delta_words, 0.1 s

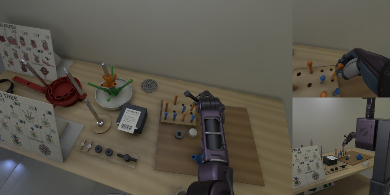R 192 610 386, -26 93 26, 70 0 72, 5, tips 13 28 104, 20 46 105, 5 46 105, -9 36 47, -18 35 43. Base. Camera 747, -4 83 56, 100 5 0

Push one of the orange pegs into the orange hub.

R left 1 up 56 tipaway 0 close 5t500510498i499496499m500493497r500501500l500500500 B500500500
